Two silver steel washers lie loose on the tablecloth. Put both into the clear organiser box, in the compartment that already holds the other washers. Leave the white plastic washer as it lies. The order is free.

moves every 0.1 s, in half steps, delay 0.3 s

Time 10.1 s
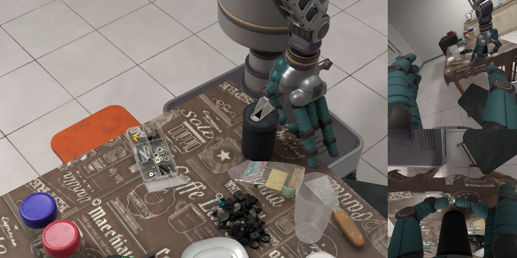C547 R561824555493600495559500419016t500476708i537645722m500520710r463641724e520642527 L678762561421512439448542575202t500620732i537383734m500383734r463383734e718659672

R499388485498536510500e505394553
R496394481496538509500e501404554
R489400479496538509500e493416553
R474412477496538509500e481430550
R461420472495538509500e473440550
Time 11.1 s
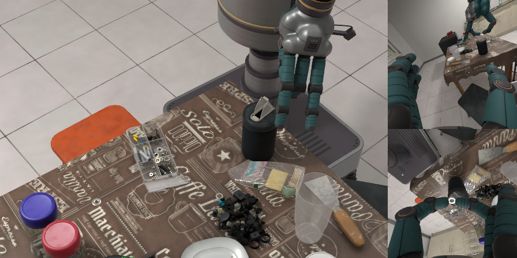C547 R551777546480598494500494400016t500476708i537645722m500520710r463639725e510597553 L678762561421512439448542575202t500620732i537383734m500383734r463383734e718659672

R410506483492540499500
R411514488493540497500
R412520490493538497500
R414524491493536495500
R413528493492536493500
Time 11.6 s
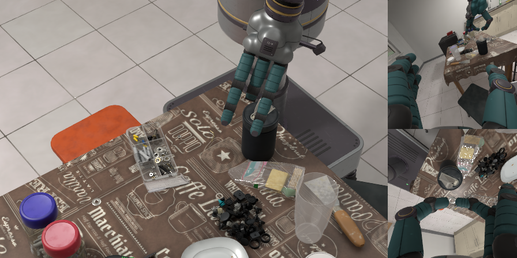C547 R530777540479598496466489407016t500476708i537645722m500520710r463639725e500593559 L678762561421512439448542575202t500620732i537383734m500383734r463383734e718659672

R410532494493538491500
R407536497493538489500e445520505
R405540496496538488500
R401546495497536486500
R401552495497534486500
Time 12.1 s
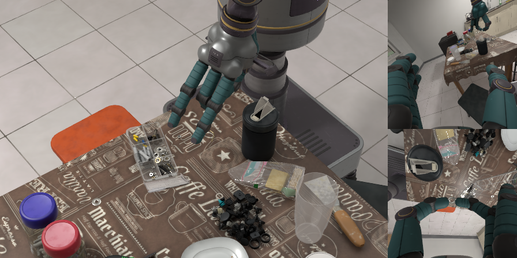C547 R508786537485599498436489424016t500476708i537645722m500520710r463639725e488596561 L678762561421512439449542575202t500620732i537383734m500383734r463383734e718659672

R401558495499532487500
R408566495498526489500
R416574496498518493500
R432578498498508495500
R451572494
